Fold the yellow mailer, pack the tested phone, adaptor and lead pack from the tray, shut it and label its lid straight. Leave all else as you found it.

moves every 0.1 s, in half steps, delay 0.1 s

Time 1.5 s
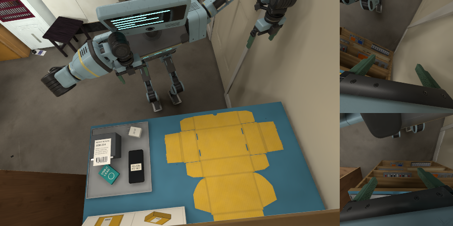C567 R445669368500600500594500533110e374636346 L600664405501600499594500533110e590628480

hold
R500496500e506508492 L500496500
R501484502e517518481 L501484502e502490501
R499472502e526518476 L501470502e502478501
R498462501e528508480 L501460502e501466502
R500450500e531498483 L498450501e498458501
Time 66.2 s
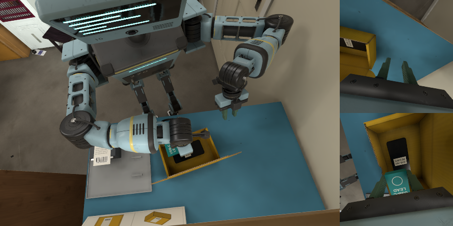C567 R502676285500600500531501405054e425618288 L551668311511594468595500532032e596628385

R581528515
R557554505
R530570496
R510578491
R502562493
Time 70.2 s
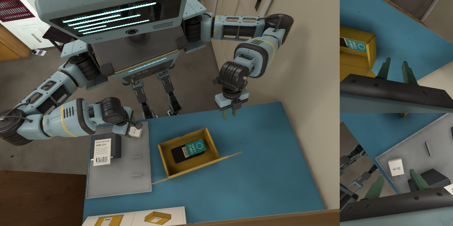C567 R441681307500600500481500402071e365618291 L551668311511594468595500532032e596627386

R510570497500502500497
R508572498
R503554497e512524492
R500530500
hold
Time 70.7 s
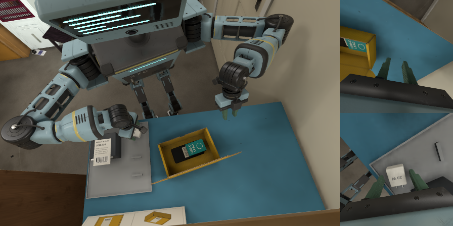C567 R442695307500600501480501402068e368625288 L551668311511594468595500532032e596627386

R500500500
R500500500500500500484
hold
R500502500
hold
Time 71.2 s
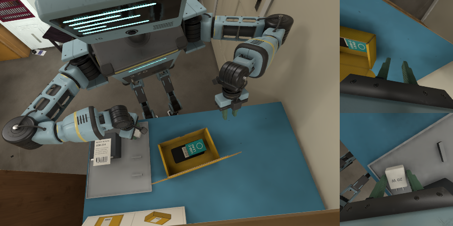C567 R442696307500600500480501402052e368625288 L551668311511594468595500532032e596627386

hold
R500500500500500500484
hold
hold
hold
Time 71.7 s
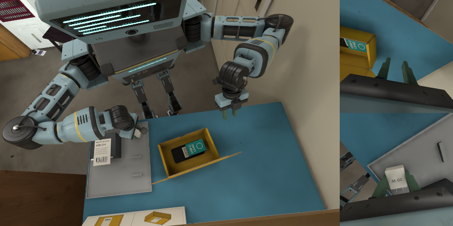C567 R442697307500600500480500402045e368625288 L551668311511594468595500532032e596627386

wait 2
R500454500
R502410499
R506396492500496500500e494446514
R510408476500488500500e499452513
R524440445500474500500
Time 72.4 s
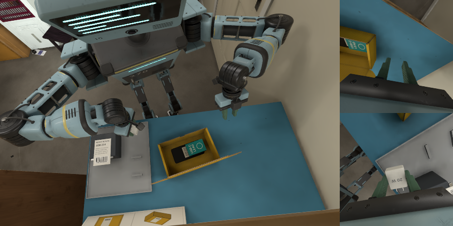C567 R443679305501600500482500402045e367618290 L551668311511594468595500532032e596627386

R539478418500462500500
R546498406501458502500
R552502404498456501500
R565504419498460499500e563506480
R578506438498468499500e580500482
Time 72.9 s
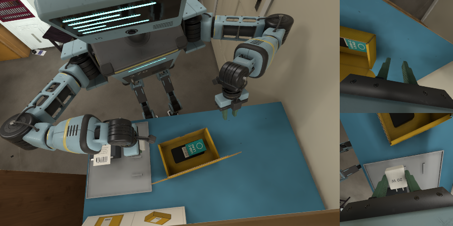C567 R455674283500600501518501402045e376617287 L551668311511594468595500532032e596627386

R594506465498480499500
R605508489498490499500
R608508507
R604510514498498501500
R591528512
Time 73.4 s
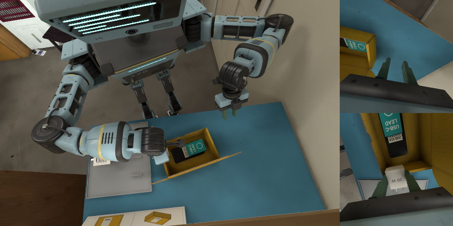C567 R481676278500600501532501405045e402618284 L551668311511594468595500532032e596627386

R572546505
R541566497e538532502
R515576494e514534498
R503564495e503530497
R501540498e499520498
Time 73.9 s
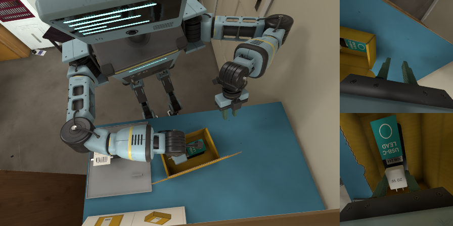C567 R494691278499600500532500405045e418625285 L551668311511594468595500532032e596628385

R500522500e498512499
Re502504499
hold
hold
R500500500500500500513 L488504493496502501495
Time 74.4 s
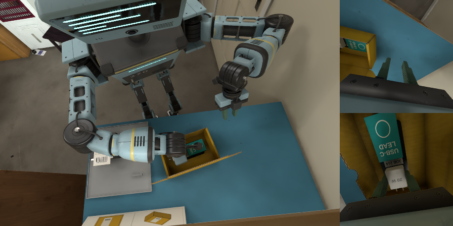C567 R494695278500600500532500405045e418628285 L551668311511594468595500532032e596627386

R500498500 L477506484494502502491
L472506481492502502500
R500496500 L471506479492502502496
R500494500 L472508481492502502500
R500486500 L474506480492502502495
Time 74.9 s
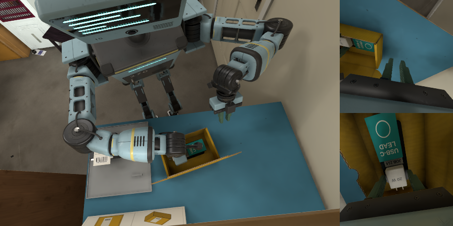C567 R494694278500600500532500405058e418628285 L545669307509592462595503531019e595628382

R499452502 L472506481493502504500
R499416504499496498493 L472506481493502504496
R498402509496478495500 L472506483492502502500e493498483
R499408513494460493490 L472506481492502502500
R500422515493444490500 L472506481492504502500
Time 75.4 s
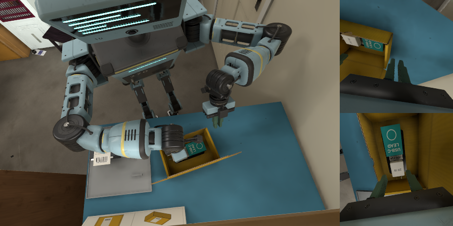C567 R494676280502600498542497409044e416620285 L537671302506589455596508528010e593629376

R500434515490436488491 L474508480492504502490
R500442516490434488500e476476503 L474508480492502502500
R502440516490434488491 L474512482492502502500
R503438512490434488500 L482520488
R505432503488434487491 L490526493
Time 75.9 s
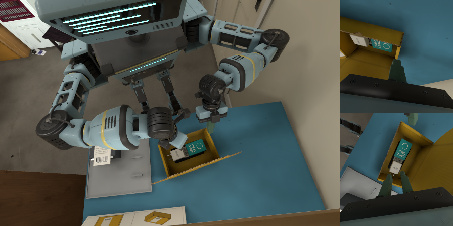C567 R494658284516599495585484451023e409613286 L530674297503586449596511525000e590631370

R510424491488434487500 L495530497498500501500
R513418480489436484494 L500528500
R517412466489440484500 L502518499
R522414452488448487493 L500512500
R525420441490454486500 L500514500
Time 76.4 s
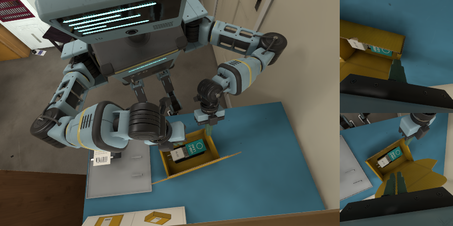C567 R498635278532595499594468509000e407610287 L529680296503585448596512525000e590635369

R527434434492460488500 L500516500502500501500
R528462423493476491500 L500520500
R531492417495490497500 L500522500
R522506438 L502524499
R512506470
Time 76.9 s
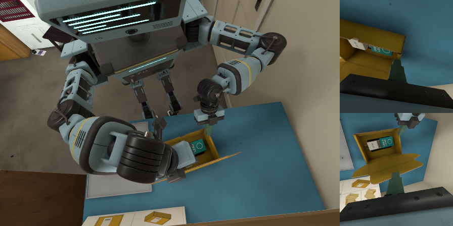C567 R505624259538592503587463533000e422607291 L529680296503585447596512525000e590636370

hold
hold
hold
hold
hold
R502502493
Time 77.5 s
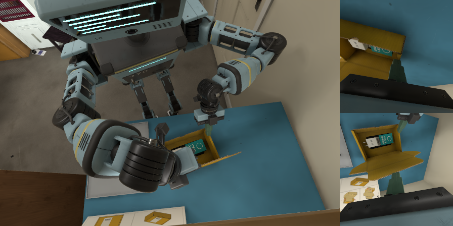C567 R506624258538592503587463533000e425606292 L529680296503585447596513525000e590636370

hold
hold
hold
R501512496
R498524494
R498530492
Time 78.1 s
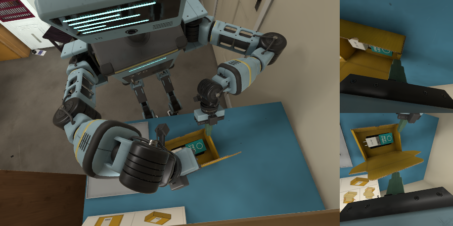C567 R506625257538592502587463533000e425607292 L529680296502585447596513525000e590636370

R497526497
R491520519
R484522540e448510484
R481524549e446506486
R481528551
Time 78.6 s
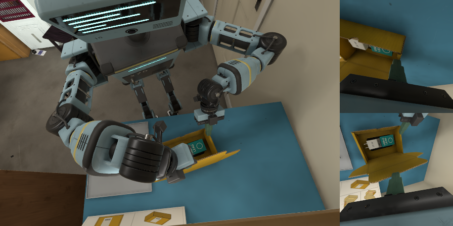C567 R504628262540592502586462534000e417609289 L529680296502585447596513525000e590636370

R483534544503500503500
R485540533
R487552527
R489562520
R492564508
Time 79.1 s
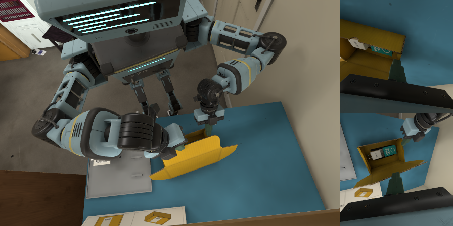C567 R499634275540592503586461533000e407612286 L529680296503585447596513525000e590636370

R497560503
R498556494
R502554485
R506548476
R505540474
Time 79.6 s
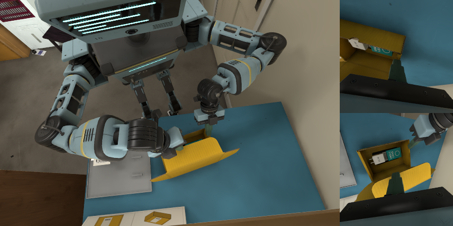C567 R499648276539592503586462533000e404620284 L529680296502585447596513525000e590636370

R503526481
R501512489
hold
hold
R497464505 L507494504506500500500e501486504
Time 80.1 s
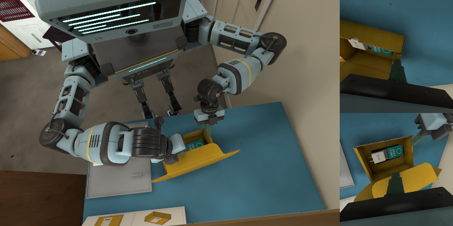C567 R499653273539592503586462533000e404622283 L529680296502585447596513525000e590636370

R492426515 L515468508509500502500e508472514
R481410520499500502500 L534456511512502505500
R465424516496502507500 L553464512517502508500
R440456492493502512500e469464509 L562470507519502509500
R417492471493502519500e450480506 L559474502519502509500
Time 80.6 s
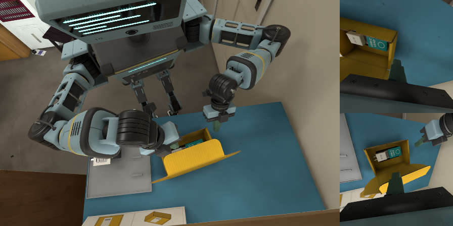C567 R493635276536593500588466533000e403613285 L538672298498590457596514525000e592631375

R406508460491502521500e447490504 L552472485517500508500
R406516456489502522500 L546470470516500506500
R425530448492502515500 L535470455514500504500
R447546438494502508500 L526474445511500503500
R466562433 L522476438509500504500
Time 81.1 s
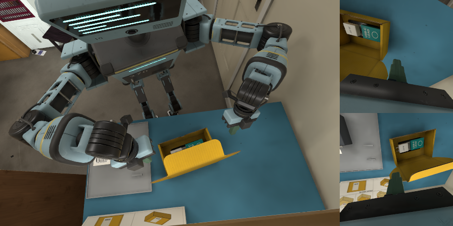C567 R471640264520598492593483534000e390611286 L551664291492595470595517527000e592628375

R480566431498500499500 L522476438509500504500
R489570430497500497500 L522474440509500502500e464480446
R490564436497500497500 L520476445507500502500e461476451
R493540460 L511486466
R499514488498500499500
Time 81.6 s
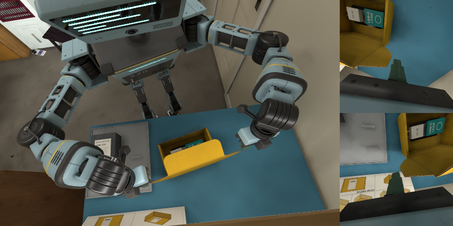C567 R466657246521597490593483534000e387621284 L557657275488597478594518528000e582623360

L502500501499498498500
hold
L499500498
hold
R500498500
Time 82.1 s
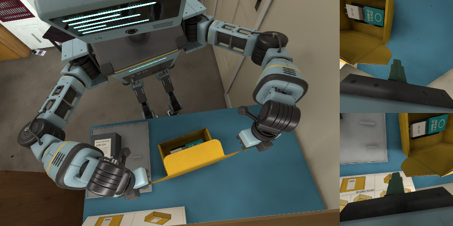C567 R466657246522597489592483534000e386622284 L557657275489597478594517529000e581623359

R499498502
hold
hold
hold
R518500505 L492500494
R534500511 L484500488
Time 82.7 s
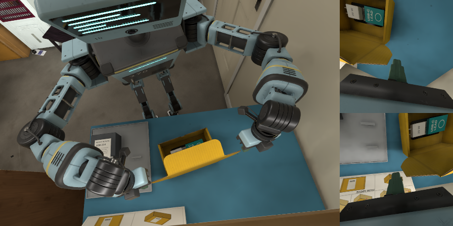C567 R466657246522597489592483534000e386622284 L557657275489597478594517529000e581623359

R525500522500502500500 L480500487
R509500531 L481500491500502500500
R511500540502500501500 L474500503
R521500546505498503500 L468500517
R533502545505498503500 L461502523501500502500
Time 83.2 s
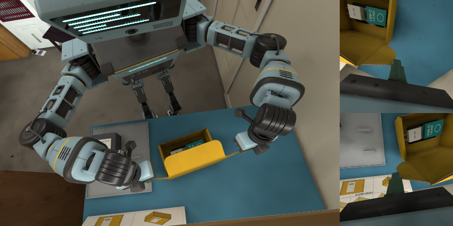C567 R470657252520597489593485532000e388621284 L554657274490597479595516529000e579622357

R537506535507500504500 L459504524504500501500
R539510522510500507500 L455506517508500500500
R543512511510500512500 L452506507510500499500
R530516502507500510500 L453508497514500498500
R515518496506500507500 L459512487514500498500
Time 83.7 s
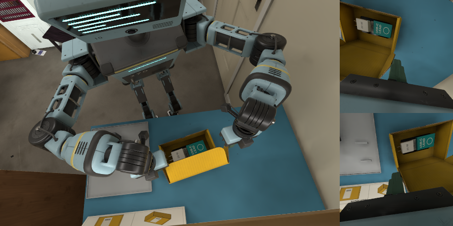C567 R479658260513599496594489532000e400620284 L543657279491598484595514529000e578622356

R506522492505500505500 L472518483513500496500
R506526490504500507500 L491526482512498497500
R506522490504500507500 L501532483512498497500
R507522494504500507500 L503538487512500497500
R501528504504500505500 L498536499
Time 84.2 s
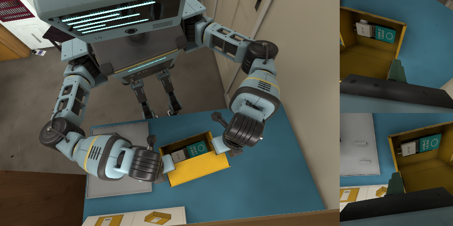C567 R481662259507600500595493532000e406621284 L537661275494600495595507532000e570622347

R495530518 L492530517501500498500
R488524539 L489524541
R484516554 L482518555
R482518561 L481518559e533506528
R481520559e468510499 L481522559e531504529
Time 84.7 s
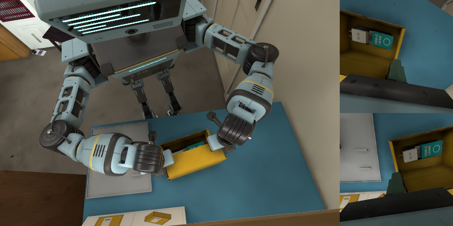C567 R479668266505600501595495531000e402624283 L535668282495600498595505532000e574626350

R481526557e471506500 L481528559e525508524
R484530554 L482532555
R484542552 L484544552
R485540544 L488542545
R491526526 L493528527
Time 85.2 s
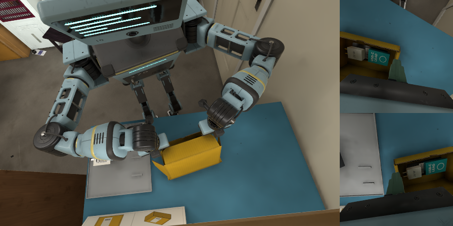C567 R474676282505600501595495531000e395628282 L530676298495600498595505531000e581629357

R496510509 L496508509
hold
hold
hold
hold
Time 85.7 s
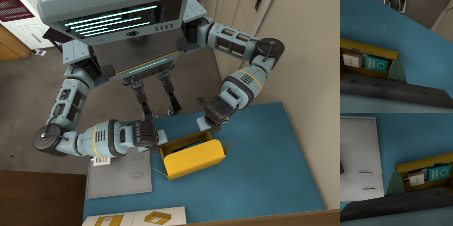C567 R473680285505600502595495532000e393630282 L528680301495600498595505531000e583631359

R479462483496500493500 L529464500494500502500
R457426466490500488500 L557430496487502504500
R457420452488500487500 L565420486483502505500
R472432437490500486500e473486506 L560432469483502507500e515478531
R490450422490500488500e481482507 L553450444487502506500e502484506
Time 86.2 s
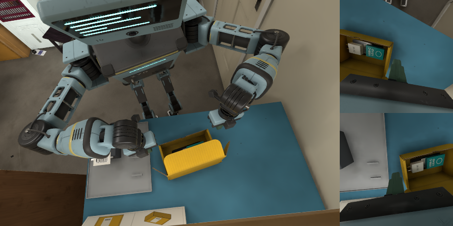C567 R466666277513599495594489532000e384626284 L540666299492599488595511530000e587627366

R505468415493500490500 L543466425490500503500e487490483
R515476413493500491500 L535476419490500503500e476490465
R517484420494500493500 L530482423490500503500
R513490451 L519490451
R506494484
